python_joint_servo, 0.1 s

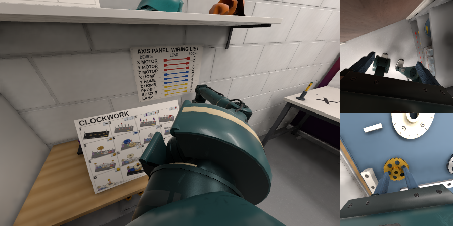R joints 124 121 -114 60 73 -86 82, 78 -766 820, 0 0 -100, -65 76 0, 39. L joints 4 27 -48 114 18 -89 60, 292 112 665, 10 -6 -99, 13 -99 7, 110. Torso joints 367. Base. Head -72 34. Camera 56 -84 1313, 25 -79 -57, -95 -31 0
right.servo_j([2.156, 2.118, -1.993, 1.041, 1.273, -1.500, 1.437])
right.gripper.move(0.039)
left.servo_j([0.063, 0.475, -0.834, 1.995, 0.315, -1.560, 1.049])
left.gripper.move(0.110)
torso.move(0.367)
base.move(0.000, 0.000, 0.000)
head.move(-1.260, 0.601)

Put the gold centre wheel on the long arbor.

right.servo_j([2.181, 2.119, -2.042, 1.022, 1.277, -1.467, 1.431])
head.move(-1.258, 0.601)
